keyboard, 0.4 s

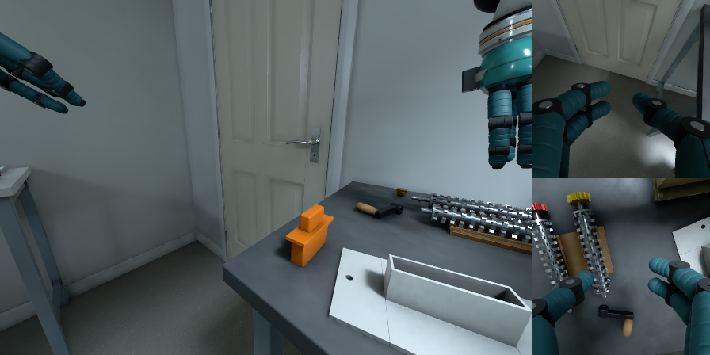R 352 32 258, 11 98 -15, -75 -2 -66, 55, tips 0 -37 146, 12 36 147, -12 35 147. L -299 -49 283, 34 64 69, 90 0 -44, 22, tips 0 20 146, 12 -19 147, -12 -19 147. Base. Head -4 15. Camera 187, 0 25 97, 100 0 0

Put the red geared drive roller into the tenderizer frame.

R> d56 f45 w59 i1 q6 j1
